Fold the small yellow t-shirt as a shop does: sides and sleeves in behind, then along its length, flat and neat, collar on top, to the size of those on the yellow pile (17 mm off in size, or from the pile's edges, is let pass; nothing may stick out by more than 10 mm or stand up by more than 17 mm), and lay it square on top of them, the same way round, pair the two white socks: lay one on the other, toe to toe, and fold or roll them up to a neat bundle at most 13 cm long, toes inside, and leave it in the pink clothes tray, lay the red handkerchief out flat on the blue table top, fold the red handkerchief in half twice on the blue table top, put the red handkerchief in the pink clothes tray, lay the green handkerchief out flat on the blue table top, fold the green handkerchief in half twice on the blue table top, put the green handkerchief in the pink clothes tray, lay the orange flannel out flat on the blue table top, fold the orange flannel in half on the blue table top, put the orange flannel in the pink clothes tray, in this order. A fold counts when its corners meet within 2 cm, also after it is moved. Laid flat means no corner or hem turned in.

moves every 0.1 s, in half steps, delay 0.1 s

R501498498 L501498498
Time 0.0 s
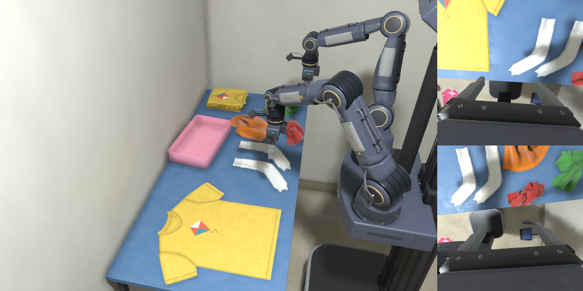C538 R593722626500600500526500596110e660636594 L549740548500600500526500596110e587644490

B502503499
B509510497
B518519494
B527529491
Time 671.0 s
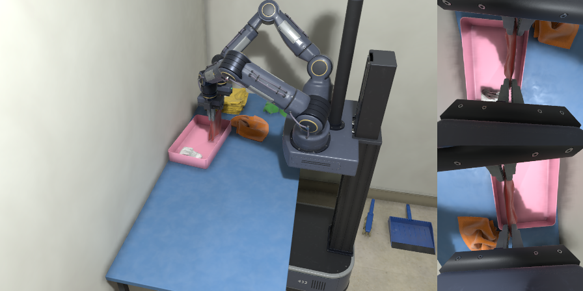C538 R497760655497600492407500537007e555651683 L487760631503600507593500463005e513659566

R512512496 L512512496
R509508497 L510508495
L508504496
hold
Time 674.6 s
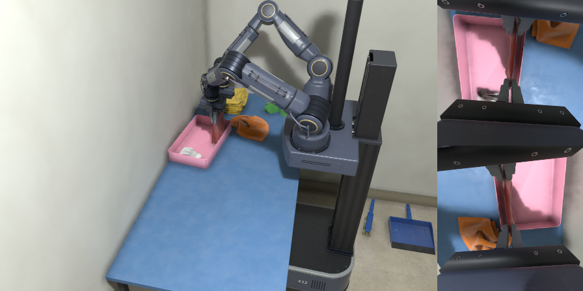C538 R499762655497600492407500537007e555651683 L489762630503600507593500463005e513659566

hold
hold
hold
hold
R505496497501500498500 L505496497499500497500
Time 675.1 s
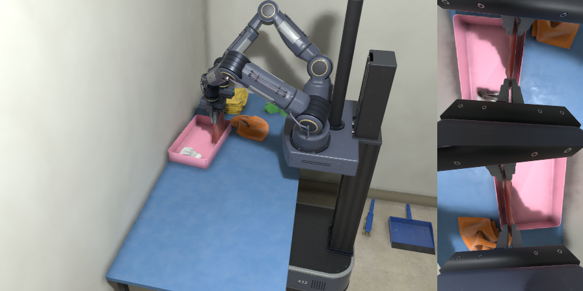C538 R499762655497600492407500537007e555651683 L489762630503600507593500463005e513659566

R508494496499500496500 L508494496499500496500
R511492493497500495500 L512492496498500493500
R517492493496500492500 L515492492496500492500
R522494492498500493500 L520496492496500492500
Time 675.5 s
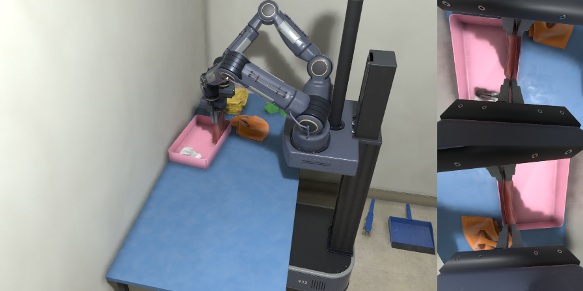C538 R501761654501600491407504537007e555651684 L491761629507600506593496463005e513659565

R522498491498500493500 L522500491498500493500
R520504490498500493500 L520502492498500493500
R517508493498500493500 L517506493
R510512495 L512512496499500497500
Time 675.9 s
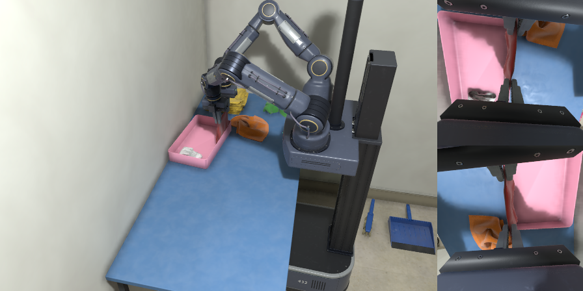C538 R505762652506599489408509537007e555651684 L495761628511599504593491463005e512659565

R505516497 L506516496
R498512499499500502500 L498512499
R492506504 L491504503501500503500
R485500508501500503500 L485500506
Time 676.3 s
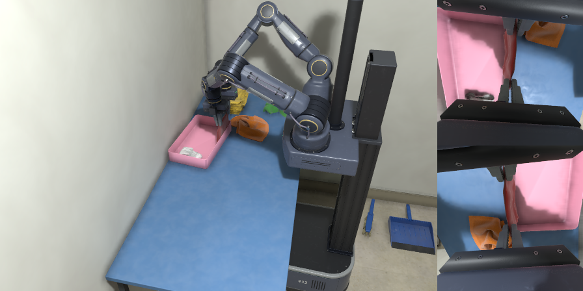C538 R505764652506599489408509537007e554653684 L495764628511599504593491463005e512661566

R480500508 L480500508501502503500
R478500508501500503500 L478500508501500503500
R481500506503500505500 L481502506501500504500
R483502507503500505500 L483502507503500505500
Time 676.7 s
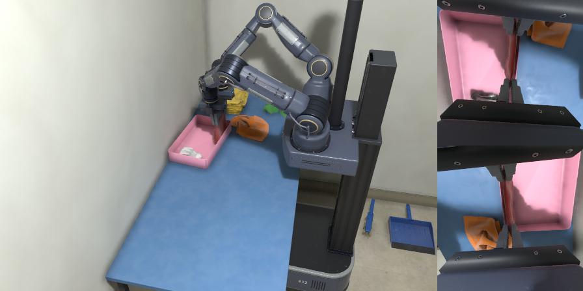C538 R500764654504599490407507537007e553654684 L490765630510599504593493463005e511663567

R483502507503500505500 L483502507503500505500
R483502507 L484502505
R484504505501500504500 L485504506501500504500
R485506506501500504500 L484506505503500505500
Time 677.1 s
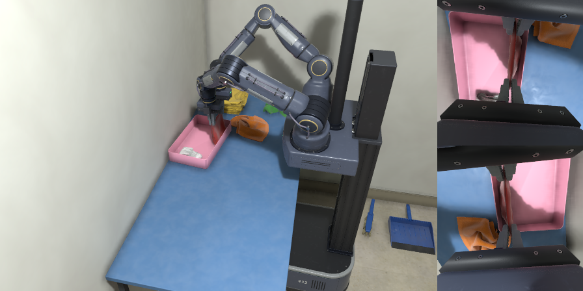C538 R496765656501600491407504537007e551656684 L486765631507600506593496463005e511664568

R487508506503500505500 L485508506503500505500
R486508504 L486510504
R489508502501500504500 L488510504501500504500
R491508503 L491508503
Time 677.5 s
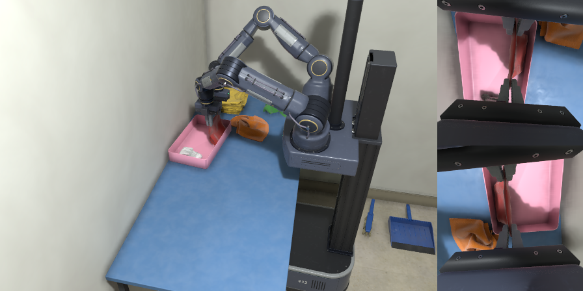C538 R493767657498600492407501537007e550658684 L483768633504600507593499463005e510666570

R495506503501500503500 L497504503501500503500
L500502500
L501500498
hold
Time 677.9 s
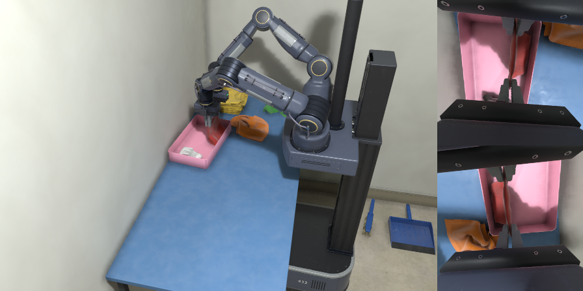C538 R492768658497600492407500537007e549658683 L482769633503600507593500463005e510667570

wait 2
R500502500 L500500500
R496504501 L496504501
R491508503 L491508501
R488510504 L489510502
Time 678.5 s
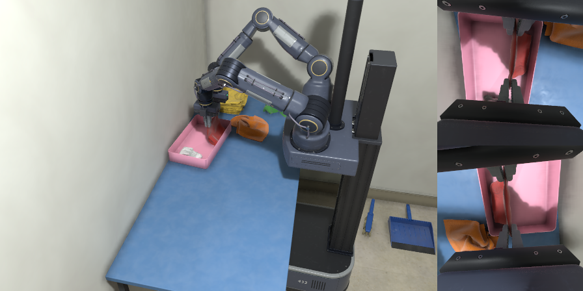C538 R491770658497600492407500537007e549660683 L481770634503600507593500463005e509668570

R487514506 L488514504
R485514506 L485514506
R485516506 L485516506
R485514506 L485516506
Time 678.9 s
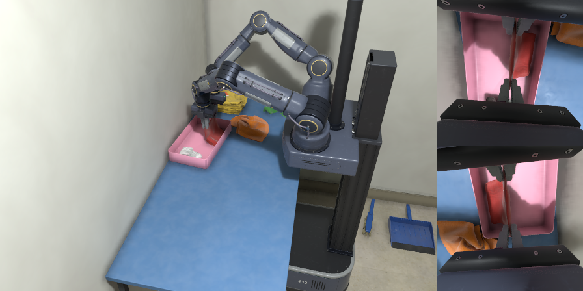C538 R487773659497600492407500537007e546663683 L478773635503600507593500463005e508673572

R488516504 L485516506
R486516504 L486516504
R488516504 L486516504
R487516506 L488516504
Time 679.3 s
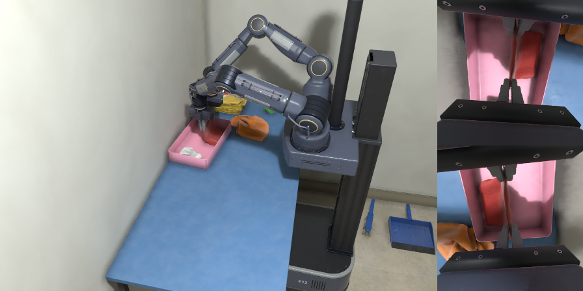C538 R484777661497600492407500537007e544668683 L474777636503600507593500463005e507677574

R487516506 L488516504
R486518504 L488516504
R486518504 L485516506
R488518504501500503500 L488518504501500503500
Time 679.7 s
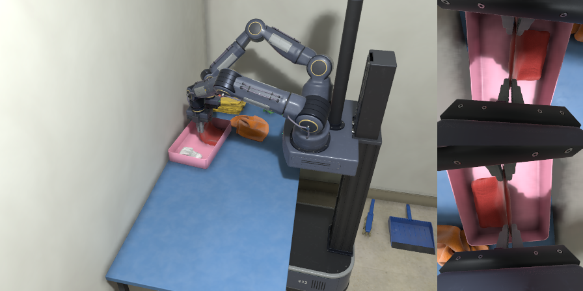C538 R481781662497600492407500537007e542672683 L471781638503600507593500463005e507682576

R488516504 L488518504
R488516504501500503500 L488518504501500503500
R485516506 L486516504
R485518506501500503500 L488516504501500503500
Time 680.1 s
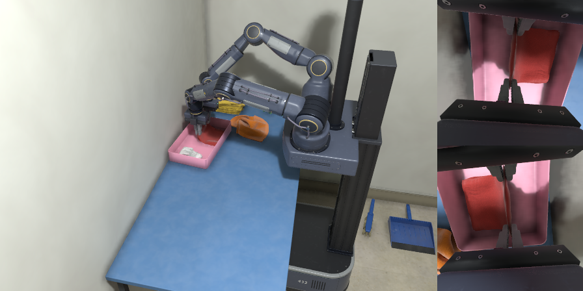C538 R478785663496600493407498537007e540676683 L468785639502600508593501463005e507687578

R486516504 L486516504
R488516504501500503500 L486518504501500503500
R488516504501500503500 L486516504501500503500
R488514504 L490514505
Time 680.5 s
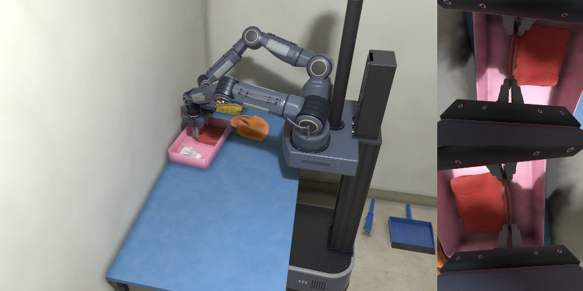C538 R475789664494600494407497537007e538680682 L465789640500600509593503463005e507692580

R491510503501500503500 L491510503501500503500
R493504502 L495506503
hold
R501500498
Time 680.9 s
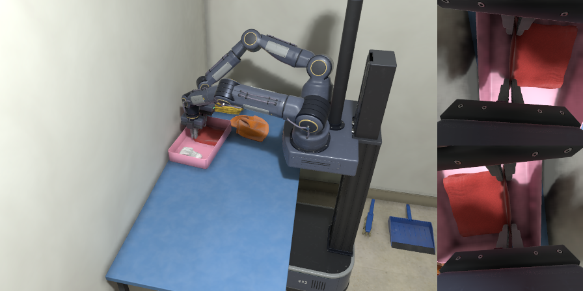C538 R473790665493600494407496537007e538683681 L463791641499600509593504463005e507694581

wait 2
R502500501 L501500498
R502502501 L500504500
R500504500 L500506500499500502500
R498506499 L500506500
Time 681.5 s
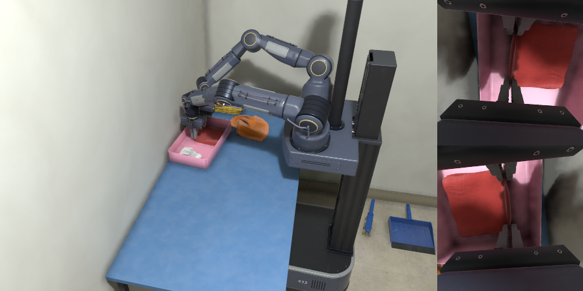C538 R473791665493600494407496537007e537683681 L463791641499600509593504463005e507695582

R497506501501500503500 L498506499501500503500
R497506501501500503506 L496506499501500503504
R496502501 L496502501
R496502501499500502511 L496500501500500500512
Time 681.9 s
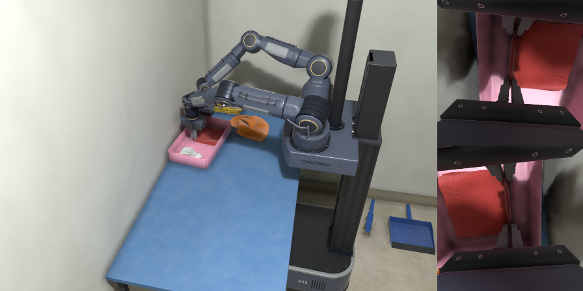C538 R472793666492600495407495537007e537685681 L462793641498600509593506463005e507697582

R496500501 L497500501
L498500499
hold
hold
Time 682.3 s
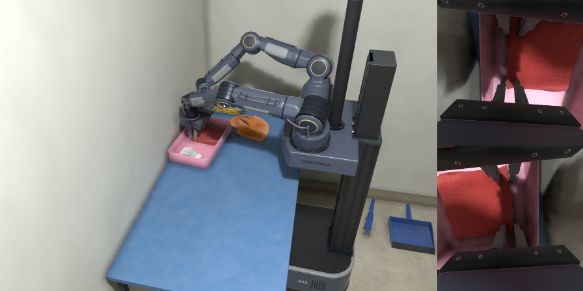C538 R471793666491599494407494537018e537685681 L461793642498600509593506463017e507698583

hold
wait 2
R501492498 L503492499
R503484499 L503484499502500501503
R503476499 L503476499
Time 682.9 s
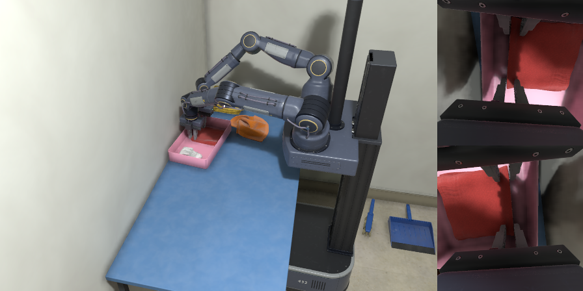C538 R471792666491599494407494537018e537684681 L461792642498600510593506463017e507696582

R503470499 L503470497500500500500
R505464497501500498500 L505464497
R508464494 L508462496498500499503
R509462492499500497500 L511462491499500497500
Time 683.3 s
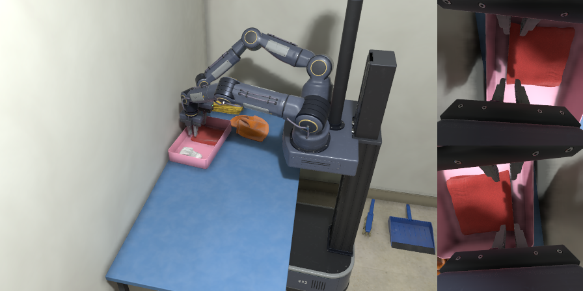C538 R472785666492600494407495537018e538679681 L462785641498600509593505463020e507691581

R515466488 L515466488
R518468485499500497500 L518468483499500497500
R521470482499500497503 L519470481499500497500
R522470480499500497500 L520472479499500497500e496476475
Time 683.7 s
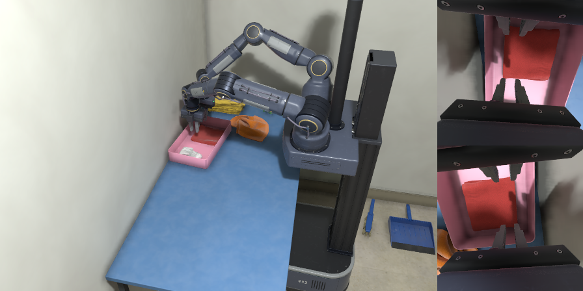C538 R475778663494600493407497537018e541673682 L465778638500600508593503463020e507683577

R522472478499500497504 L522472478499500497500
R522476478 L524474479
R523476480501500498500e508482501 L523476480499500497504
R524478479 L524478479
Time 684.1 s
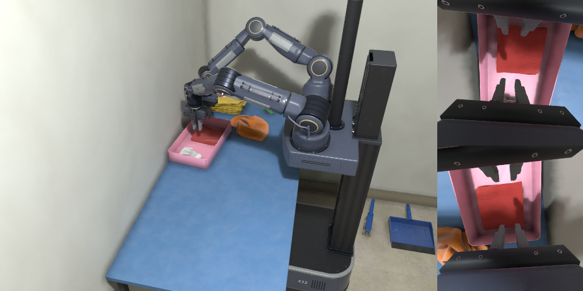C538 R479773659495600493407498537022e543667681 L470773634501600508593502463020e507677572

R525478477499500497504 L525480477501500498505
R525482477 L525482477501500498500
R524484479 L524484479499500497506
R520490484 L520488484
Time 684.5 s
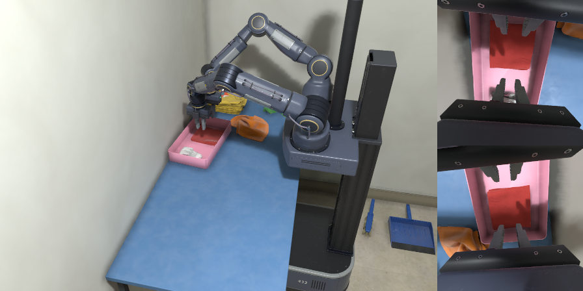C538 R485769654496600493407499537026e545663680 L475769629503600507593500463022e508670567

R515492488 L515492488
L509496492
R503496497 L503498497
R503498499
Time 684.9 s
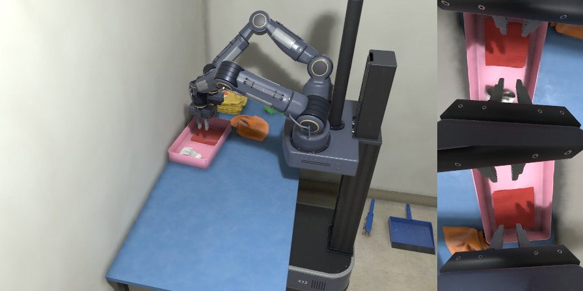C538 R486769653496600493407499537026e545661680 L476769628503600507593500463026e508669566

hold
L503498499
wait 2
R509494503501506498500 L505496497500498500500
R517490506501512498503 L508494494500496500503
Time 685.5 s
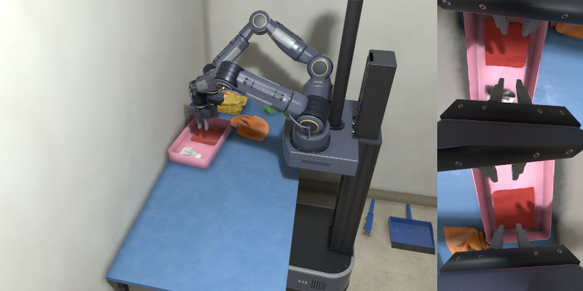C538 R486768653497600493408500539026e546661680 L476768628503600507593500463026e508668566

R528486511500518500500 L514490490499492502500
R537482517502524501505 L520490486497488501505
R545482524503528499500 L522488486498486499500
R549482525503530499500 L523488487498486499500
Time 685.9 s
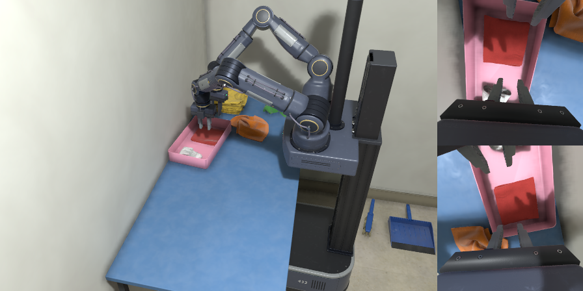C538 R495765657496600495417500556031e551654681 L480766625502600506596500472031e510664565

R552486528501530498500 L525488487497486501500
R554488529501530498504 L527488488497486501504
R558490534503532497500 L530490487497486501500
R559492532503532499500 L532490487498486499500
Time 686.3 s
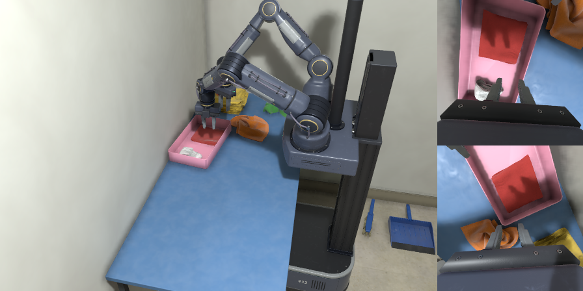C538 R505763663496600496430500571035e558647682 L485764623501600505598500481035e513659564

R561496533501532498500 L533490490498484499500
R564498536501530498500 L533492490498482499500
R563500538501530498500 L535494491497480501500
R566502541501532498500 L537494491497480501500
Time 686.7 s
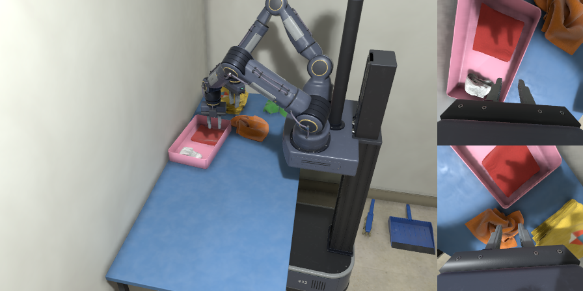C538 R518762671497600498448500585035e566641683 L492763621500600503600500494035e516653564

R569506545501532496500 L538492494498480499500
R569506545501530496500 L538494494498480499500
R573508548501530498500 L540494494498478499500
R574510550501530498500 L543494498500480500500
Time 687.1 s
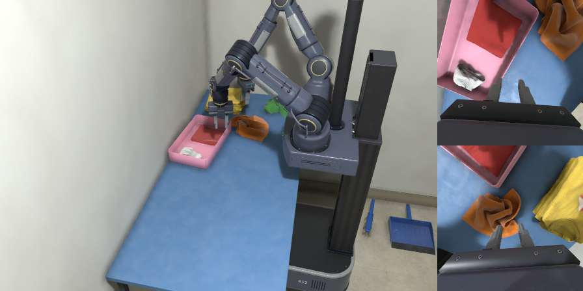C538 R532764680498600499469501595035e573637686 L500762620500600502600500509035e520649566

R579514554501532498500 L546494496498480499500
R577516553501532498500 L546496496498480499500
R575516553501530498500 L545496498498480499500
R570516549503526499500 L542498500498482499500
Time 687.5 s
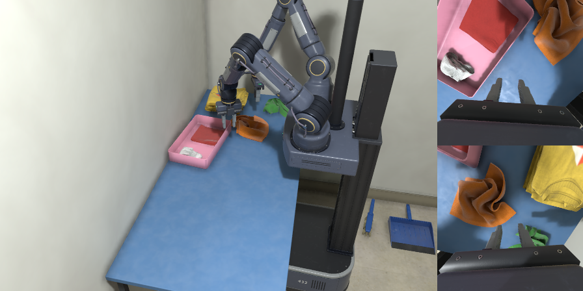C538 R549767692499600499492501600035e580636690 L509761620500600501597500524035e525644569

R555512538503520499500 L532498498498486499500
R542510527501514498500 L524498498500490500500
R521504513
L504498499
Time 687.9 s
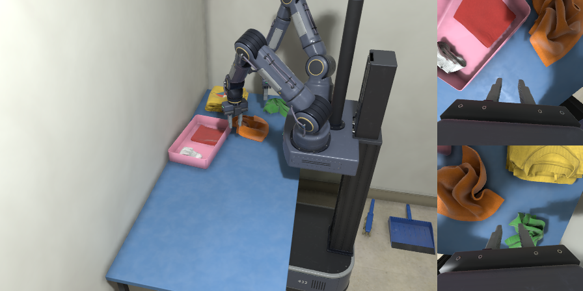C538 R558770698500600500503500600035e583637693 L514761620500600500595500532035e527642571

L501498498500500500500
hold
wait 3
R501498496
hold
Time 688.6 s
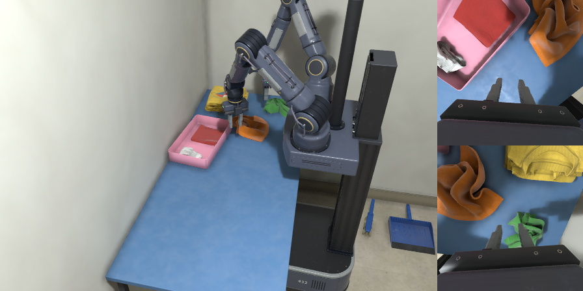C538 R557770698500600500502500600035e583637693 L514761620500600500595500532035e527642571

hold
hold
R503506497500498500503
R508514496500496500500
R515522494502492501500
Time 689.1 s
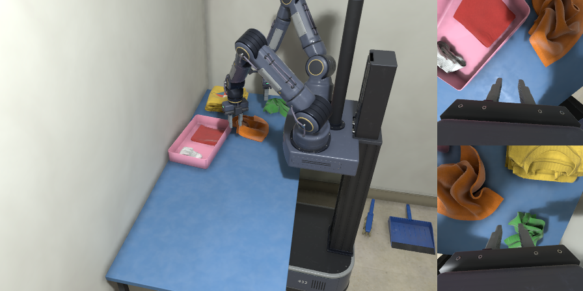C538 R558771698500600500501500600035e582638693 L514761620500600500595500532035e527642571

R519530494502490501505
R520536492502488501500
R522540492502486501500
R520536492502486501500
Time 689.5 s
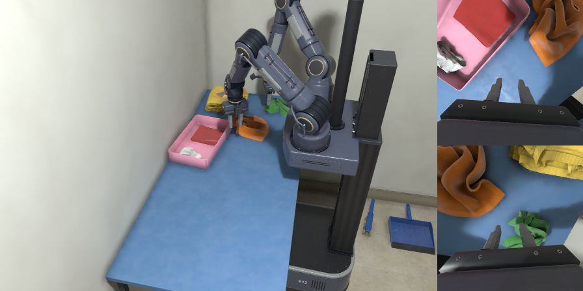C538 R562780697499600501491499600040e574643694 L514761620500600500595500532035e527642571

R519534494503488499500
R515526494503492499500
R510518495502494501503
R508508496
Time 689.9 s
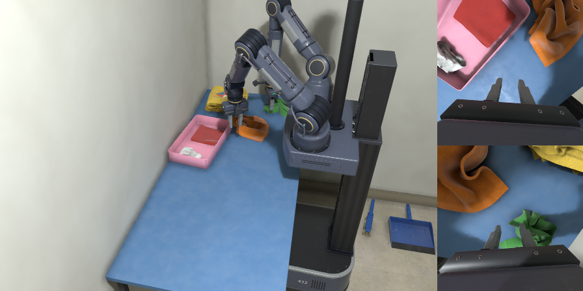C538 R565785696500600502485498599040e566648693 L514761620500600500595500532035e527642571

hold
R501498498500500500500
hold
hold
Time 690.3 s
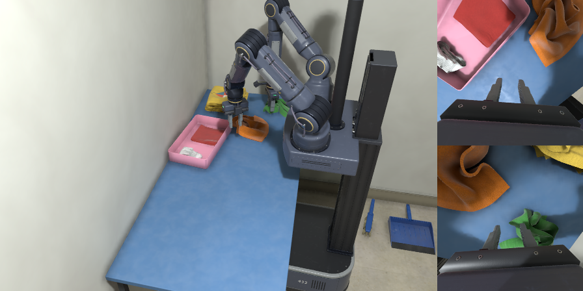C538 R565786696500600502485498599043e565648693 L514761620500600500595500532035e527642571

hold
R501504498
R501510498
R501518498
R501524498
